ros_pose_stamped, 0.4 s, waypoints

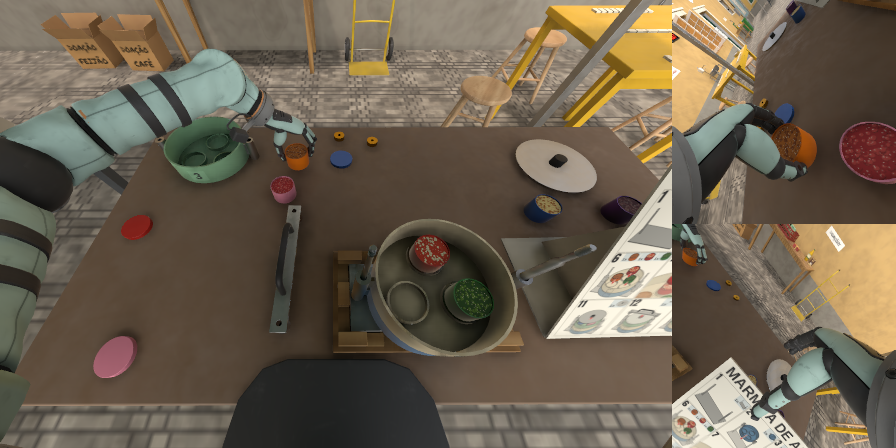R 400 -411 337, -1 0 -100, 99 17 -1, 81, tips 13 -10 103, 18 89 104, 3 90 105. L 636 94 57, 0 0 -100, -31 95 0, 48, tips 13 -9 104, 18 -70 105, 4 -69 105. Base. Head 0 43. Camera 221 -1 435, 50 0 -86, 0 -100 0
right_pose: {position: {x: 0.4000, y: -0.4105, z: 0.3373}, orientation: {x: -0.646, y: -0.764, z: 0.002, w: 0.003}}
right_gripper: {position: 0.0806}
right_thumb: {thumb_x: 0.0127, thumb_y: -0.0105, thumb_z: 0.1033}
right_index: {index_x: 0.0178, index_y: 0.0891, index_z: 0.1042}
right_middle: {middle_x: 0.0034, middle_y: 0.0897, middle_z: 0.1052}
left_pose: {position: {x: 0.6356, y: 0.0937, z: 0.0568}, orientation: {x: 0.156, y: -0.988, z: 0.001, w: 0.000}}
left_gripper: {position: 0.0476}
left_thumb: {thumb_x: 0.0126, thumb_y: -0.0092, thumb_z: 0.1043}
left_index: {index_x: 0.0181, index_y: -0.0698, index_z: 0.1051}
left_middle: {middle_x: 0.0035, middle_y: -0.0690, middle_z: 0.1049}
base: {forward: 0.0000, left: 0.0000, turn_left: 0.000}
head: {pan: 0.000, tilt: 0.750}

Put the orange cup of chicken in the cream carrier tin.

right_pose: {position: {x: 0.3998, y: -0.4108, z: 0.3371}, orientation: {x: -0.646, y: -0.764, z: 0.002, w: 0.003}}
right_thumb: {thumb_x: 0.0126, thumb_y: -0.0103, thumb_z: 0.1033}
right_index: {index_x: 0.0178, index_y: 0.0890, index_z: 0.1043}
right_middle: {middle_x: 0.0034, middle_y: 0.0896, middle_z: 0.1053}
left_pose: {position: {x: 0.5181, y: 0.0244, z: 0.1258}, orientation: {x: -0.086, y: -0.996, z: 0.002, w: 0.000}}
left_gripper: {position: 0.0330}
left_thumb: {thumb_x: 0.0128, thumb_y: -0.0210, thumb_z: 0.1033}
left_index: {index_x: 0.0178, index_y: -0.0612, index_z: 0.1045}
left_middle: {middle_x: 0.0036, middle_y: -0.0646, middle_z: 0.1041}
